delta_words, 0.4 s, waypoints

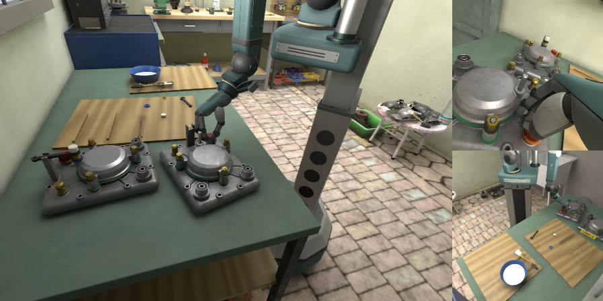R -22 390 584, 9 93 -35, -96 -1 -27, 0, tips 17 43 121, 24 55 125, 6 53 124. Base. Camera 1251, 3 59 81, 100 -6 0

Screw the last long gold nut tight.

R right 1 tipaway 1 tipright 1 open 32t498478503i500518501m500517501 B500500501
